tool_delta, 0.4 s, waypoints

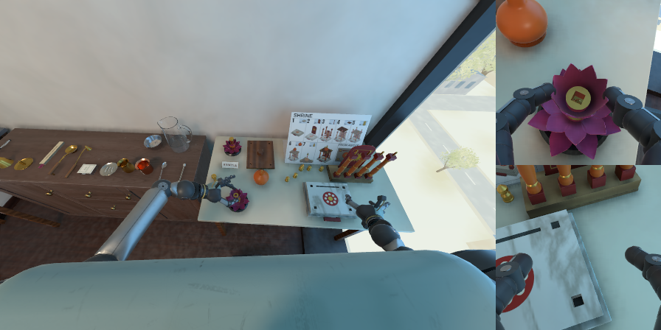R 517 724 295, 26 57 78, 95 -1 -31, 83, tips 0 -51 145, 23 102 129, 0 50 147, -23 102 129. L -65 730 329, 79 59 19, 24 0 -97, 41, tips 0 31 145, 23 -85 142, 0 -28 147, -23 -84 142. Base. Camera 837, 0 83 56, 100 0 0

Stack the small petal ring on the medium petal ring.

R500500500500500500501t500500500i500500500m500500500r500500500 L492501511499501500485t500494499i500499500m500507498r500500500 B500500500
